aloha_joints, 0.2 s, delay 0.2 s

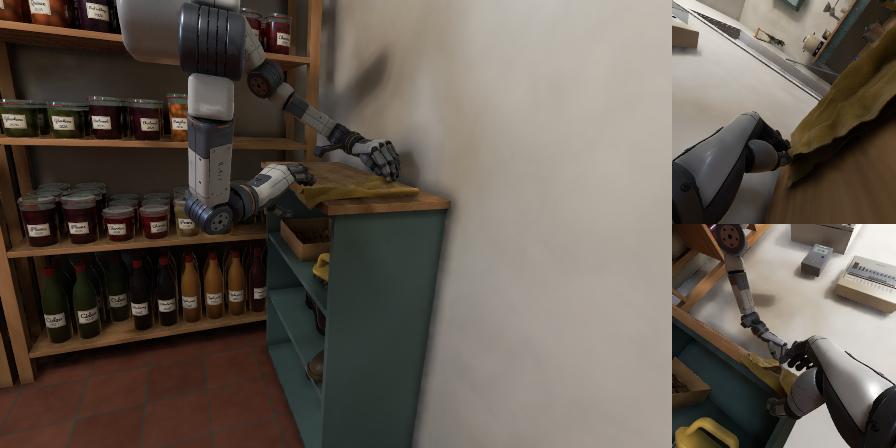R joints -9 37 -82 61 52 86 -20, 202 -122 807, 75 44 -50, 44 24 87, 60, tips 15 9 124, 21 84 125, 4 84 125, -13 85 122, -27 87 109. L joints 33 11 -53 41 137 -46 -137, 476 -54 832, 38 -54 -75, 0 81 -58, 0, tips 16 -40 126, 22 -53 127, 4 -48 126, -13 -47 122, -27 -49 109. Torso joints 685. Camera -22 -865 982, 39 88 -29, 92 -39 6
[0.570, 0.190, -0.931, 0.709, 2.394, -0.794, -2.393, 0.00, 0.016, -0.040, 0.126, 0.022, -0.053, 0.127, 0.004, -0.048, 0.126, -0.013, -0.047, 0.122, -0.027, -0.049, 0.109, -0.158, 0.645, -1.433, 1.068, 0.916, 1.504, -0.354, 0.62, 0.015, 0.009, 0.124, 0.021, 0.084, 0.125, 0.004, 0.084, 0.125, -0.013, 0.085, 0.122, -0.027, 0.087, 0.109, 0.685]

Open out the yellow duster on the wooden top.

[0.562, 0.260, -0.945, 0.835, 2.374, -0.756, -2.314, 0.00, 0.016, -0.060, 0.120, 0.020, -0.042, 0.122, 0.005, -0.044, 0.124, -0.013, -0.047, 0.122, -0.027, -0.049, 0.109, -0.158, 0.645, -1.433, 1.068, 0.916, 1.504, -0.354, 0.62, 0.015, 0.010, 0.124, 0.021, 0.084, 0.125, 0.004, 0.084, 0.125, -0.013, 0.085, 0.122, -0.027, 0.086, 0.109, 0.685]
